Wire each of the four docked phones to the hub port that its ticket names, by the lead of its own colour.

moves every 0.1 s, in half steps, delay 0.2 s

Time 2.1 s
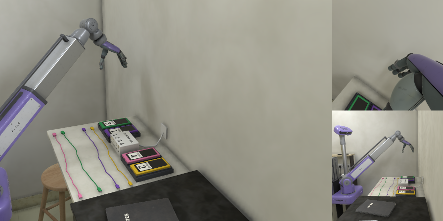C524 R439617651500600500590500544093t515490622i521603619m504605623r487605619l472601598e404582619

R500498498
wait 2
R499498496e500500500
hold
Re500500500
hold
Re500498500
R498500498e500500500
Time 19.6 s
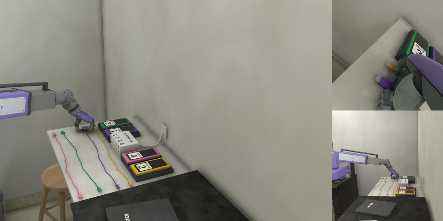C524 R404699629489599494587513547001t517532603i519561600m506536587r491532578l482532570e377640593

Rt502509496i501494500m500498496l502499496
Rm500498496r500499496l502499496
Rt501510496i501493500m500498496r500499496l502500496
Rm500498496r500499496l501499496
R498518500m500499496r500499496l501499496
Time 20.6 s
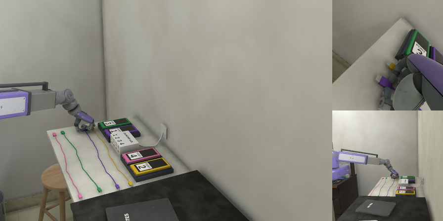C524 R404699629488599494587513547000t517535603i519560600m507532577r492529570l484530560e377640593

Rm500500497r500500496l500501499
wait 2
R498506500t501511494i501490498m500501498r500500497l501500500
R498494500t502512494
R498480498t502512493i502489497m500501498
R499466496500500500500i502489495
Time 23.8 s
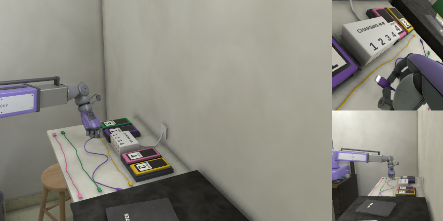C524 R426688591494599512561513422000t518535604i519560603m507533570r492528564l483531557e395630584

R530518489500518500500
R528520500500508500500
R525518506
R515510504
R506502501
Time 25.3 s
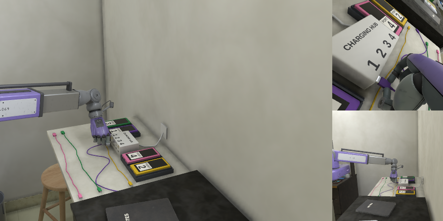C524 R436694588500599514542513410000t517535605i519560602m507533570r492528564l483531557e406636585

R504498501
hold
R504500501
R504500501
R506500501
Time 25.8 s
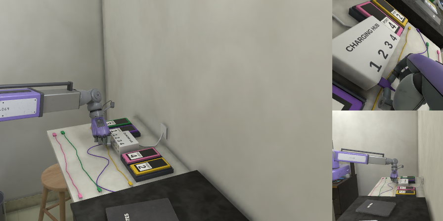C524 R437694588500599514542513410000t517535605i519560602m507533570r492528564l483531557e407636585

hold
R506500503
hold
hold
hold
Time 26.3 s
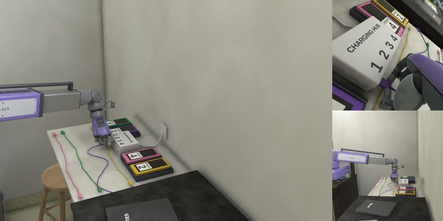C524 R438694589500599514542513410000t516535604i519560602m507533570r492528564l483531557e407636585

hold
R506500501
R508500503i503487491
Rt503513493
R508500503i503486491
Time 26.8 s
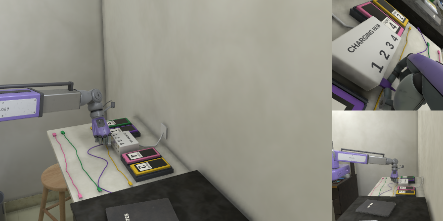C524 R438694589500599515542513410000t516535604i519560602m507533570r492528564l483531557e407636586

R508500503
hold
hold
R506498503t502507497i501493496r500500499
R504498503t501500500i499500500r500500499l501500500
Rt500499500i500501500r499500500l499500500
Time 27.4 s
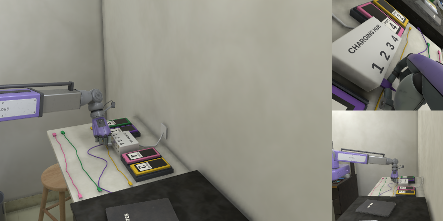C524 R438694589501599515542513410000t515535604i519560602m507533570r492528564l483531557e408636586

R502500500r499500500l499500500
Rt500499499i500500499r500500499l500500501
R498498498t500498500r501500500l501500500
R491498494500500498500t500498500i500501500
R483498489503500496500t503502499i500501502m499504517r499503513l500502514
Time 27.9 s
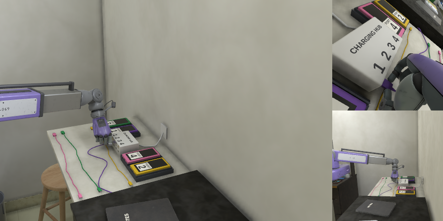C524 R438694589500599515542513410000t515534605i519562603m507533570r492528564l482531556e408636586

R484500487509498491500t503506497i500498500m500503515r499503511l500501513
R487500490514496488500t503509496i501494499m500501508r499502505l500501507
R491500491516494486500t502508496i501493497m500499496r500499496l501500497
R493500493514496488500t500496501i500501501m500501503r500500502l500501502
Ri499504502m500501505r499501503l500500502
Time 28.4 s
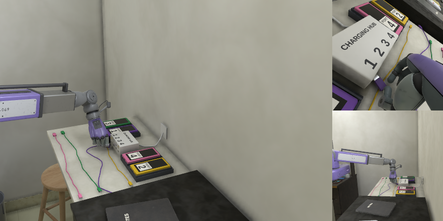C524 R435695588506598521545516412000t518539602i519559603m507535582r492531575l483531566e402636581

Rm500501505r499501503
Rm500501503r500501502l500501502
Rt500499501l500501502
Rr500500501
R500498498500498500500l500501502
hold
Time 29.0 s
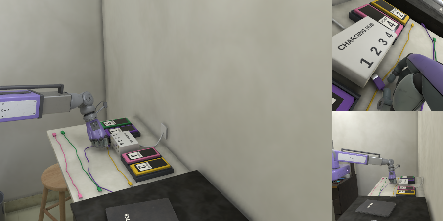C524 R435695588510596526547518413000t518533604i518562604m507536587r492531578l482532569e399636577

Rl500500502
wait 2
R500498498500504502500t500497500i500503501
R502498500497510504500t500495500i499505501
R504496503493516505500
R505496507491520507500
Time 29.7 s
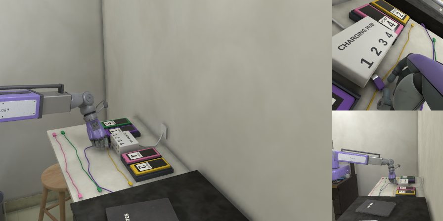C524 R435695588510596525545518413002t518532604i518563605m507536587r491531579l482532570e399636578

R507494507489522508500
R507494505490522511500
R506496503493518509500
R504498503495512505500
R502498500498506502500
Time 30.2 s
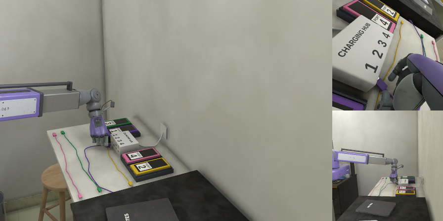C524 R436694589506598516528514405008t518529604i518567605m507536587r491531579l482532570e406636586

hold
hold
hold
R498510498
R498520498
R500522498
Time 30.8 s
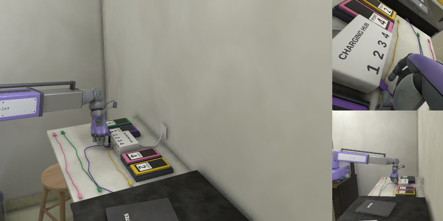C524 R437694589506599514524512404008t518529604i518567605m507536587r491531579l482532570e408636588

R500516498
R500516498
R498516498
R500514500500500502500t500502500i500500502
Ri500498502
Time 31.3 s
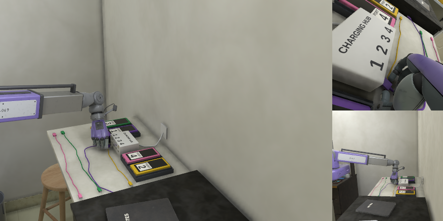C524 R437698589506599514524512404007t518529604i518566604m507536587r491531579l482532570e408640589

R500514502t500501500
Ri500498502
R500512500i500498502
Ri500498502
Ri500498502
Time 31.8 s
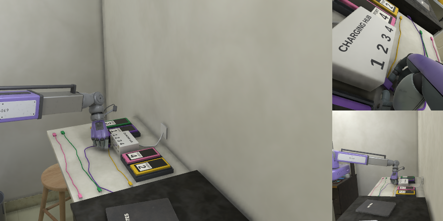C524 R437699589506599514524512404005t518529604i519563602m507536587r491531579l482532570e409640589

Ri499500502
Rt500504499i500498500m500500499r500500498l500500499
Rt500509497i501494498m500498496r500499496l501499497
Rt500512496i501491496l502499496
Rt500511496m500498496r500499496l502499496
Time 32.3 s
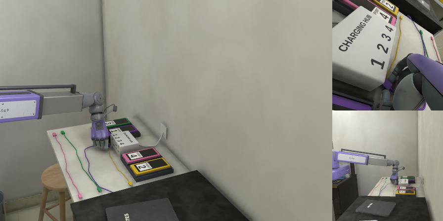C524 R437699589506599514524512404002t518530603i519560602m507536586r491531578l482532570e409640589

Rt500511496i502491496m500498496r500499496l502500496
R501512496m500498496r500499496l501499496
Rm500499496r500499496l501499496
Rt500510496i501490496m500499496r500499496l500499496
R503514494m500499496r500499496
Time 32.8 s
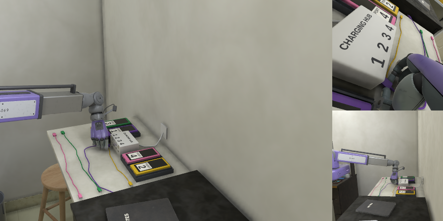C524 R436699590506599514524512404000t519533603i520559602m507533580r492530573l484531563e408640589

Rm500499496r500499496l500500498
R503514494t500510495m500499496r500499496l501501498
hold
Rm500500497r500500496l500501499
hold
hold
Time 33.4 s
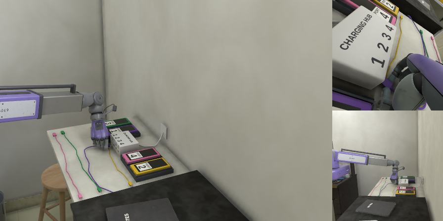C524 R436699590506599514524512404000t519534603i519559602m507531573r492528567l484531557e408640589

R501506494t500514493i503487493m500501498r500500497
R501496494t500515492i503486492
R499490492500498500500i503485491m500501498l501500500
R497488491498494500500t501515492r500501498
R495488493496486499500
R495492493494480499500
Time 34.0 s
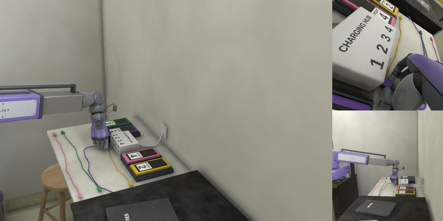C524 R437698589505599514524512404000t518535603i519560604m507532570r492528565l483531557e408640588

R493496491494476499500
R493496491496476499500
R497492493496482499500
R498488498498490500500
R500490500
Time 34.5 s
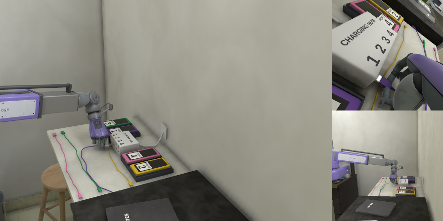C524 R435696587504599510541508409000t517535604i519560604m507533570r492529564l483531556e404639586

hold
hold
hold
hold
hold
hold
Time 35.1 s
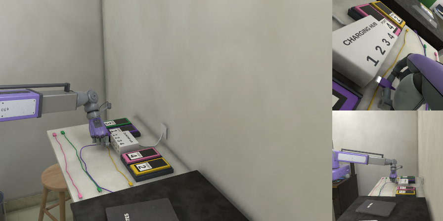C524 R435695587504599510545507411000t518535604i519559604m507533570r492529564l483531556e403638586

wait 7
Rt502515490l500500501
R498498498500500498500t503519487i504481487
R500498498501500494500t503522484i504479484
R502498498502502490500
R502498498500502488500
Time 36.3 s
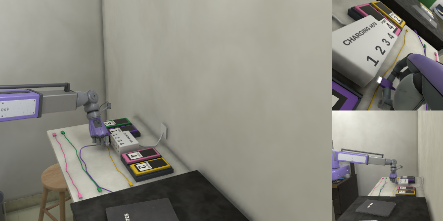C524 R435695587504599510545507411000t518535604i519559604m507533570r492529564l483531556e403638586

R502498498500502488500
R502498500500504488500
R502496500502504490500
R502496498
R500498498500500498500
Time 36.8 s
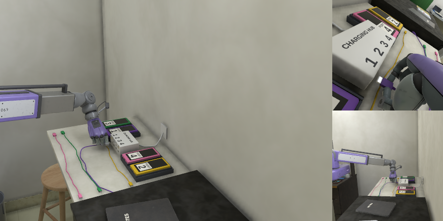C524 R436695588514599510543503410000t518536604i519559604m507533570r492529564l483531556e400639586

hold
R500498498
hold
hold
hold
hold
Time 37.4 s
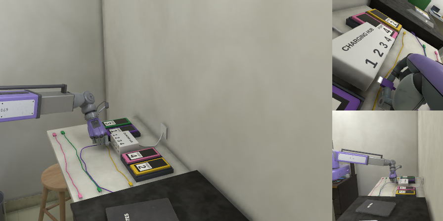C524 R437695588516598510543502410000t518536604i519560604m507533570r492529564l483531556e399640586

R500498498500500502500
R502500500497500506500
R504500501497500506500
R504500501497500506500
R504498499
R504498499
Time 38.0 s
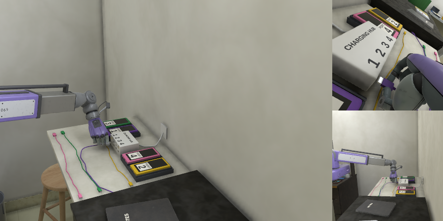C524 R437695588513599508543502410000t518536604i519560604m507533570r492529564l483531556e401640587

R504498499
Rt502521485i505478482
R502498500
R502498500
R504498501
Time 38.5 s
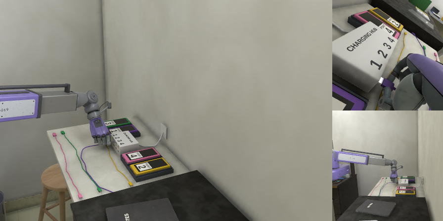C524 R438695588512599508543502410000t517536604i519560604m507533570r492529564l483531556e402639588

R504498499
R504500501
R504500501
R504500501
R504498501
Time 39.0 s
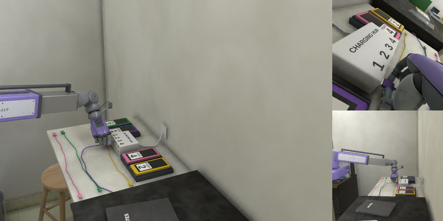C524 R439695589512599508543502410000t517536604i519560604m507533570r492529564l483531556e403640589

hold
hold
hold
R504500501
R506500503
R508500503
